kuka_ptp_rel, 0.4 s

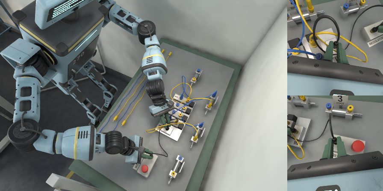R joints 119 51 -108 87 -101 32 19, 681 -289 84, 63 28 -73, 42 -91 1, 11. L joints 113 -2 -102 57 -111 40 38, 686 -116 81, 56 -40 -73, -57 -82 1, 11. Torso joints 406. Base. Camera 764 -467 939, -27 44 -86, 87 49 -1

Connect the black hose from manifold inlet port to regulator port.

R: PTP_REL {A1 0.26, A2 0.01, A3 0.19, A4 0.13, A5 -0.39, A6 0.20, A7 0.18}
R: GRIP(0.4)
L: PTP_REL {A1 -0.81, A2 -0.15, A3 -0.19, A4 -0.61, A5 0.12, A6 -0.42, A7 -0.49}
L: GRIP(0.0)
